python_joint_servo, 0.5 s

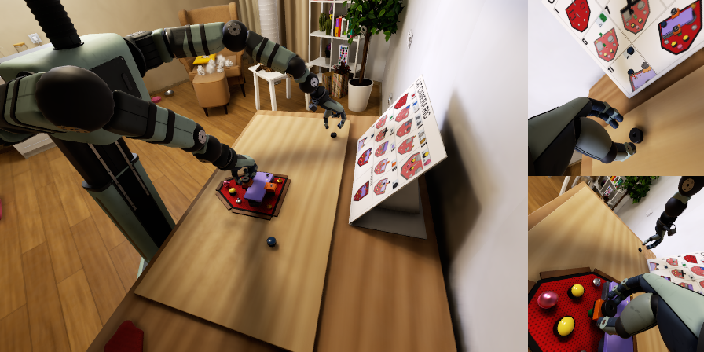R joints 106 10 43 106 11 13 -63, 440 41 70, 0 -1 -100, 47 88 -1, 30, tips 12 19 105, 20 61 106, 6 61 105, -8 34 49. L joints 95 33 37 50 26 -3 -34, 667 410 64, 0 0 -100, -94 -34 0, 34, tips 12 -16 105, 20 -63 105, 6 -62 106, -8 -34 55. Torso joints 774. Base. Camera 743 -468 590, -31 68 -66, 94 32 -11
right.servo_j([1.851, 0.167, 0.748, 1.841, 0.198, 0.231, -1.103])
right.gripper.move(0.030)
right.move_thumb(0.012, 0.019, 0.105)
right.move_index(0.020, 0.061, 0.106)
right.move_middle(0.006, 0.061, 0.105)
right.move_ring(-0.008, 0.034, 0.049)
left.servo_j([1.652, 0.570, 0.647, 0.875, 0.447, -0.058, -0.596])
left.gripper.move(0.034)
left.move_thumb(0.012, -0.016, 0.105)
left.move_index(0.020, -0.063, 0.105)
left.move_middle(0.006, -0.062, 0.106)
left.move_ring(-0.008, -0.034, 0.055)
torso.move(0.774)
base.move(0.000, 0.000, 0.000)

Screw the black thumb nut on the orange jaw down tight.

right.servo_j([1.814, -0.024, 0.570, 1.357, -0.069, -0.743, -1.883])
right.gripper.move(0.019)
right.move_thumb(0.012, 0.024, 0.105)
right.move_index(0.020, 0.055, 0.106)
right.move_middle(0.006, 0.056, 0.105)
right.move_ring(-0.008, 0.034, 0.055)
left.servo_j([1.651, 0.571, 0.647, 0.876, 0.446, -0.057, -0.596])
